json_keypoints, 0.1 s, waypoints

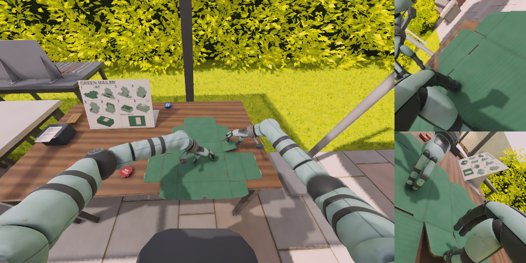R 572 -193 54, 9 19 -98, 40 89 21, 32, tips 10 14 104, 18 59 105, 3 60 105. L 480 -33 13, 1 -4 -100, -13 99 -4, 81, tips 13 11 103, 18 -88 105, 4 -89 105. Base. Head 0 42. Camera 112 -1 621, 69 0 -72, 0 -100 0
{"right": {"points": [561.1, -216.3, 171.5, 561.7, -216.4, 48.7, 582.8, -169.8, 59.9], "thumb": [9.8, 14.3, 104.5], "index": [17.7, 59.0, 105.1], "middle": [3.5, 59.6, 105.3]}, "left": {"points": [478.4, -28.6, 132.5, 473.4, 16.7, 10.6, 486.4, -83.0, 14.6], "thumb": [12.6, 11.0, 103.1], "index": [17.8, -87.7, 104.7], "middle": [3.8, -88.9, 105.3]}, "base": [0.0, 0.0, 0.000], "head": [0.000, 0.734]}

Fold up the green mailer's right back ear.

{"right": {"points": [566.9, -196.5, 181.9, 566.4, -197.3, 60.2, 583.1, -160.6, 66.8], "thumb": [16.8, 22.6, 102.5], "index": [17.7, 63.5, 105.1], "middle": [3.5, 63.5, 105.3]}, "left": {"points": [478.9, -29.4, 120.9, 472.1, 18.6, 0.2, 485.9, -81.1, 1.7], "thumb": [13.5, 9.2, 104.0], "index": [17.8, -89.5, 104.5], "middle": [3.2, -91.3, 106.6]}, "base": [-0.2, -0.5, -0.001], "head": [-0.019, 0.727]}
